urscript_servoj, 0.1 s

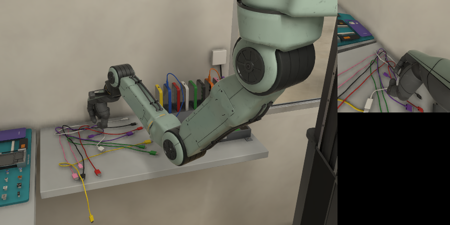R joints 56 34 78 5 -74 4, 518 -564 905, 10 7 -99, 54 -84 0, 10, tips 23 36 129, 24 78 131, 8 52 90, -13 49 79. Torso joints 645. Camera 285 672 1612, -2 -88 -47, -100 2 -1
servoj([0.9723, 0.5876, 1.3532, 0.0876, -1.2914, 0.0703])
rq_move(233)
set_thumb([0.023, 0.036, 0.129])
set_index([0.024, 0.078, 0.131])
set_middle([0.008, 0.052, 0.090])
set_ring([-0.013, 0.049, 0.079])
set_torso([0.645])

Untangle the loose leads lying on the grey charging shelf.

servoj([0.9855, 0.6255, 1.2698, 0.1845, -1.2660, -0.0847])
rq_move(230)
set_thumb([0.023, 0.035, 0.129])
set_index([0.024, 0.079, 0.131])
set_middle([0.007, 0.053, 0.090])
